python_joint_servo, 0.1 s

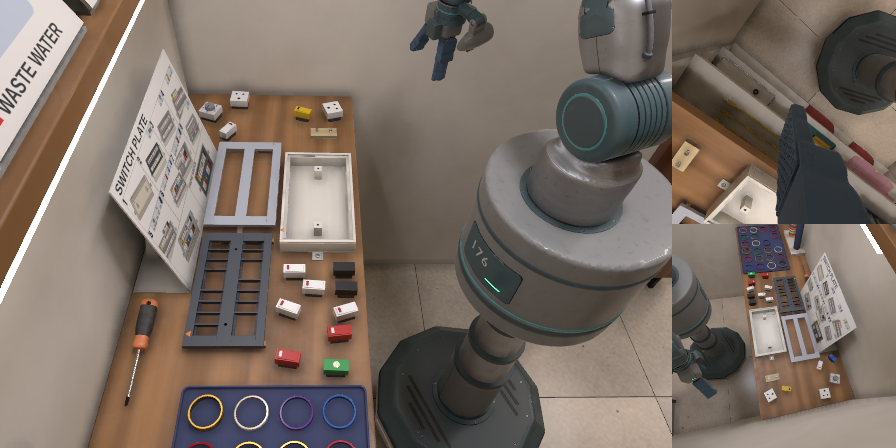R joints 93 29 120 0 31 -93, 7 -459 1074, 0 0 -100, 0 100 0, 90. Torso joints 362. Base. Camera 671 365 1731, -29 -58 -76, -91 42 4
arm.servo_j([1.622, 0.504, 2.098, 0.000, 0.538, -1.622])
arm.gripper.move(0.090)
torso.move(0.362)
base.move(0.000, 0.000, 0.000)

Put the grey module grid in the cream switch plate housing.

arm.servo_j([1.621, 0.497, 2.098, 0.000, 0.546, -1.621])
torso.move(0.338)
